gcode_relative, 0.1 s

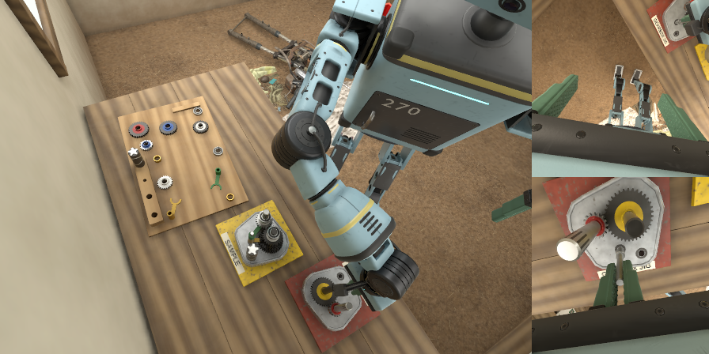R 534 -10 874, 0 0 -100, -67 -75 0, 9. L 395 177 1181, 0 0 -100, 0 -100 0, 110. Base. Camera 724 -252 1624, -47 -9 -88, -34 93 9

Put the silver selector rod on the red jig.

T1 G91 G1 X0.0 Y0.0 Z-2.6 A0.0 B0.0 C0.0 S0.0
